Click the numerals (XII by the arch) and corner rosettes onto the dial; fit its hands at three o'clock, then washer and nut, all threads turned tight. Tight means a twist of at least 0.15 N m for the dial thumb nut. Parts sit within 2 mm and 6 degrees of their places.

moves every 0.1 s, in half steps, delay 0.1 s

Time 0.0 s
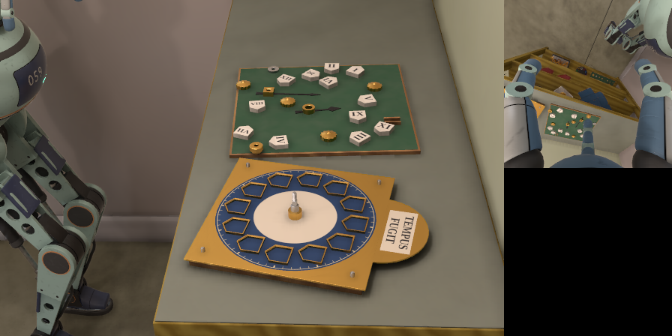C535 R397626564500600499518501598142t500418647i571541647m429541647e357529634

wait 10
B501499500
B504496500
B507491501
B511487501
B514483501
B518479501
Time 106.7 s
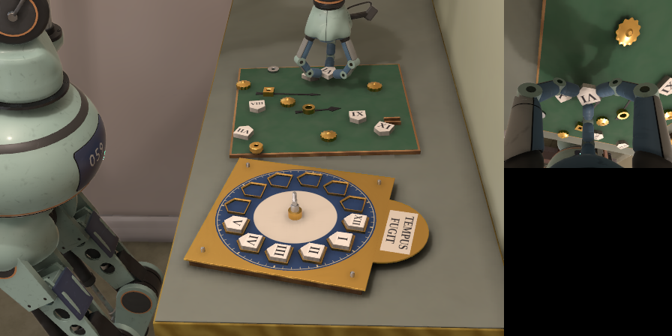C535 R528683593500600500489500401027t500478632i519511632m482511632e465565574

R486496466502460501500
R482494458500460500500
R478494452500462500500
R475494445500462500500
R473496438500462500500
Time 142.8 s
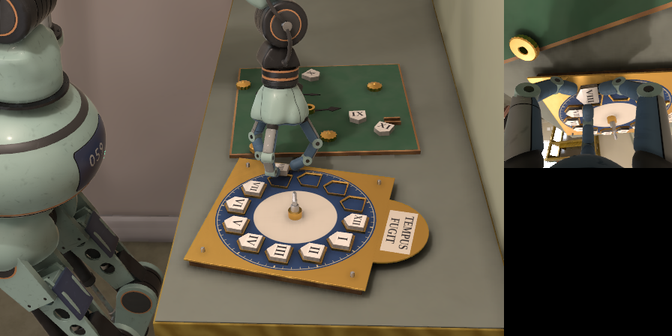C535 R502686517496597476566484427030t500478633i520511633m480512633e456555544

Rt500498499i499500499m501499499
Rt500501498i495497497m505497497
Rt500505496i491495494m508495494
Rt500508496i489494493m510494493
Rm509495495
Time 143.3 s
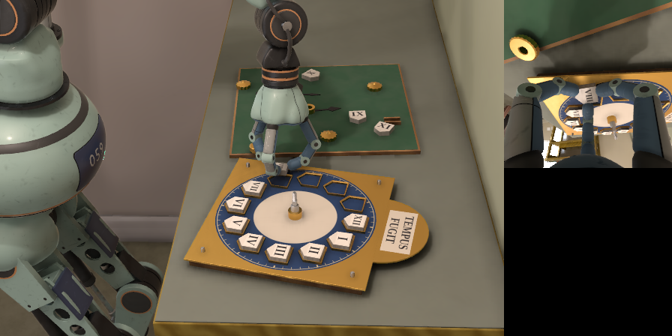C535 R502686517496597476566484427027t500477632i518511632m482510632e456555544

Ri491494494
Ri491493494
hold
hold
R500496500
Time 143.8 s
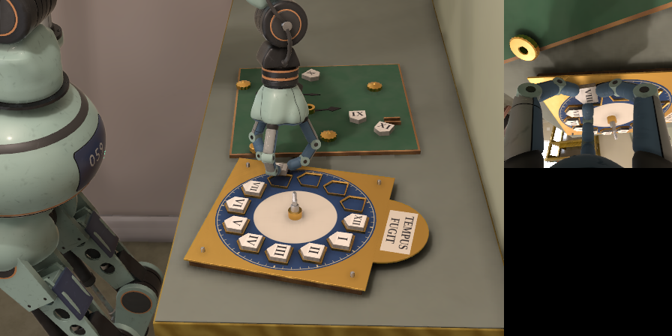C535 R502686517496597476566484427027t500477632i518511632m482510632e456555544

R501492503
R501488503
R501486503
R501488498505502498500
R499492491510506497500i492492494m508494495
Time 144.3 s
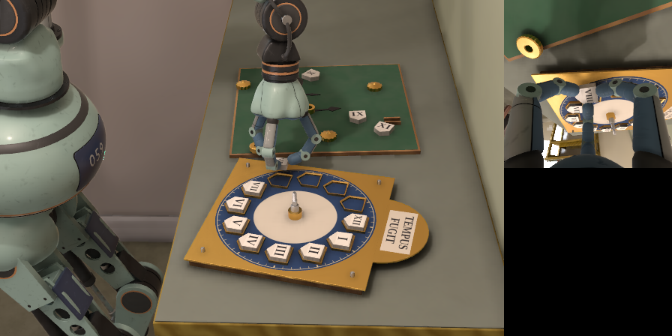C535 R503683518497597477566485426027t500477632i518511632m482510632e454553544

R499494482514508497500
R500496478519510497500
R500496478521512496500
R500498478521512496500
R500500483517510496500
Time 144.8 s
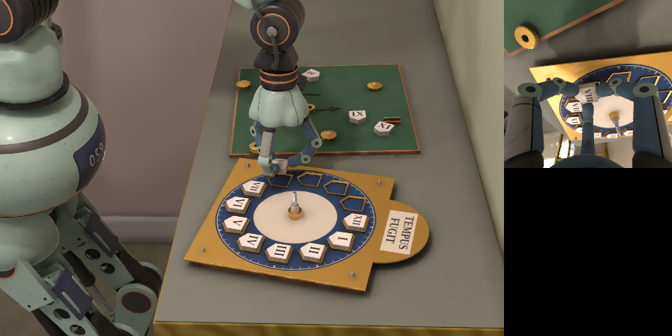C535 R502682513499600494558496419027t500477632i518511632m482510632e452553537

R501500487512506496500
R500500494
hold
hold
Ri492491494
hold
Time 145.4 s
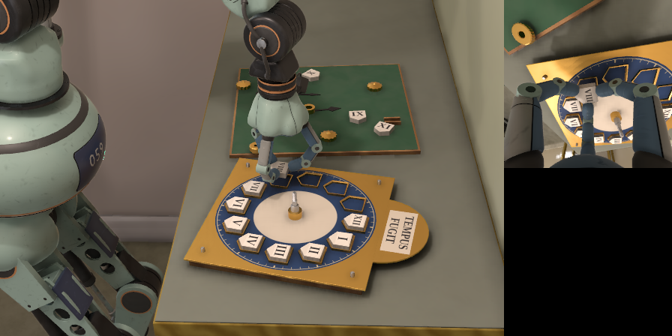C535 R502682511500600500556500417027t500477632i518510632m482510632e452553535

hold
hold
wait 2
R501502498500504500500
R501502496500506500500
R501502496t500509495i492491494m507494496
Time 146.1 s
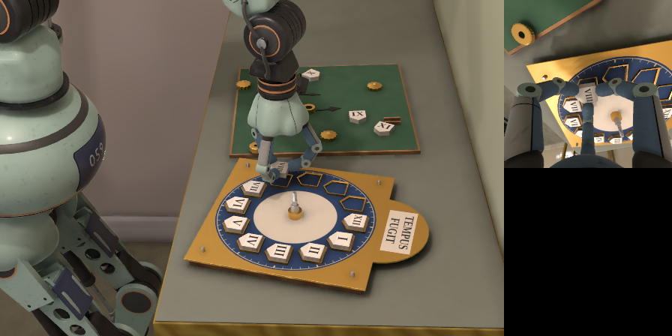C535 R503683511500600500555500416027t500477633i519510632m482510632e452554534

R501502498500502500500
R500504500
hold
hold
hold
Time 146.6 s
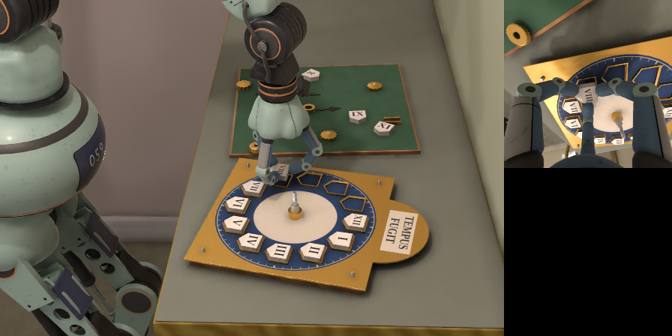C535 R503683511500600500553500415027t500477633i518510632m482510632e453554534

hold
Rt500508495i493491494m506493495
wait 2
R500504500
R500510500
R500512500500502500500
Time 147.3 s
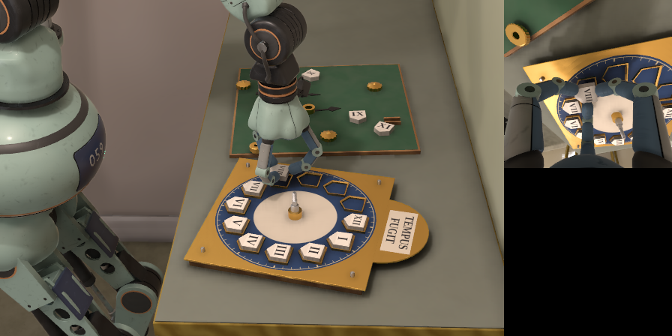C535 R503684511500600500553500415027t500476633i518509632m482509632e453555534

R500510500
R500508500
R500508500
hold
R500502500t500507496i495494496m504495497
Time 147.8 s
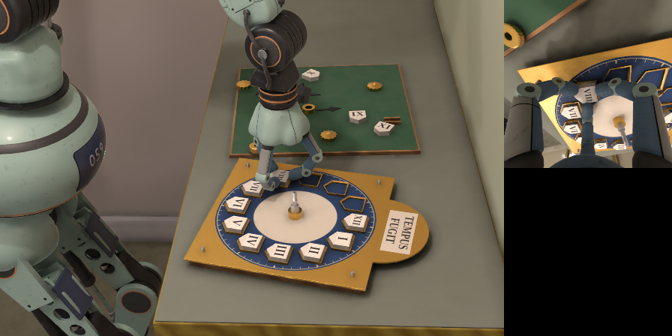C535 R503686511500600500553500415027t500476632i518509632m482509632e454556533

Rt500502499i498498499m501498499
Rt500499500i501500500m499501500
Rt500496500i503502500m497502500
hold
Rt500498500i503502500m497502500
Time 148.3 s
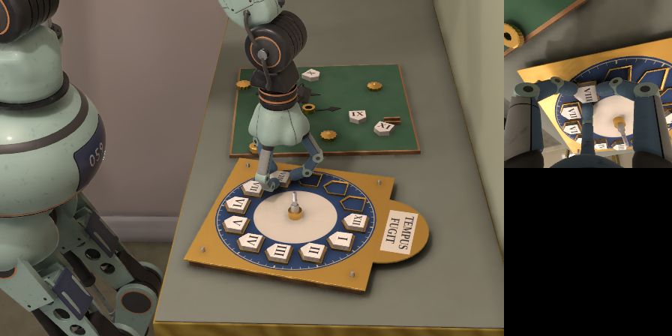C535 R503687511500600500553500415033t500473632i521511632m480511632e454556533

Rt500501500
Ri501501500
hold
Rt500501500
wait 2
R500494500
R500490500
R497488501
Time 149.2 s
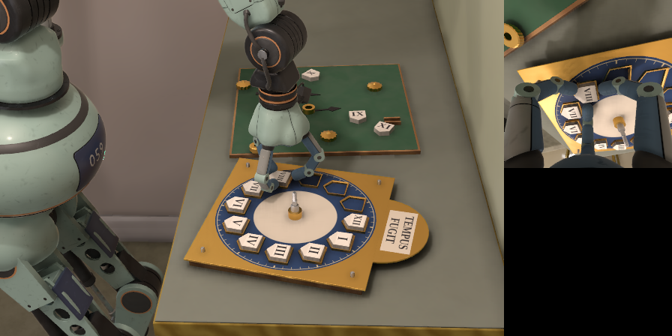C535 R503686511500600500553500415035t500475632i522512633m478512632e454555534

R497490503
R497494503
hold
hold
Rt500506500i495497500m505498500
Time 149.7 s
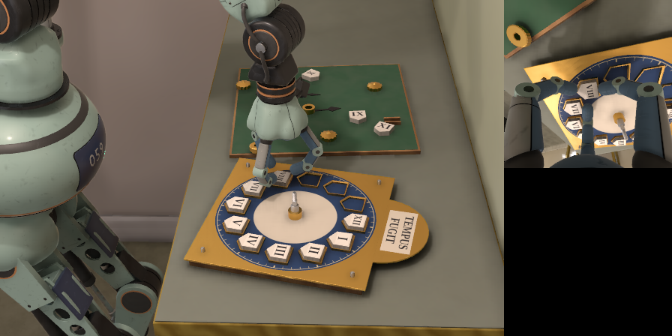C535 R502684511500600500553500415035t500475632i522512633m478512632e453554534

Rt500512500i489494500m510495500
Rt500511500m510494500
Rt500499499i498500499m501499499
Rt500501498i495498497m504497497
Rt500502500i497499500m503498500
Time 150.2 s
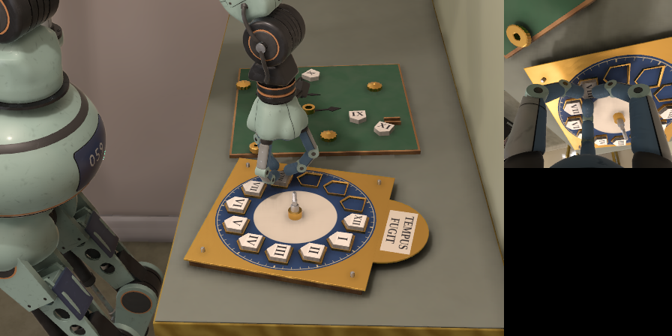C535 R502684511500600500553500415016t500483632i513508632m486508631e453554534

Rt500503501i497498501m503499501
Rt500503501
Rt500502499i496498498m503498498
Rt500499500i500499500m500500501
Rt500502499i497498498m504498498
R500504500t500501501i502501501m499500501
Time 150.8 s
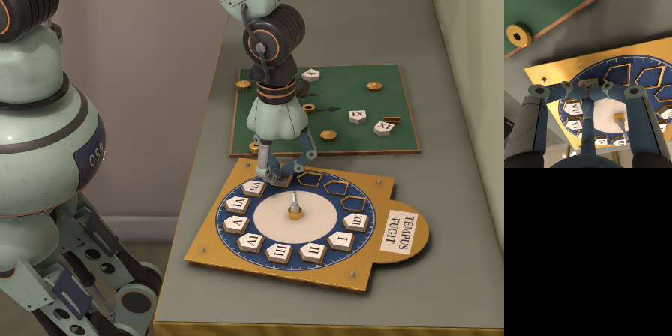C535 R502684511500600500553500415008t500487632i509505632m490506632e453554534

R500508500
R500510500
R500512500
R500516500
R500524500m500501501
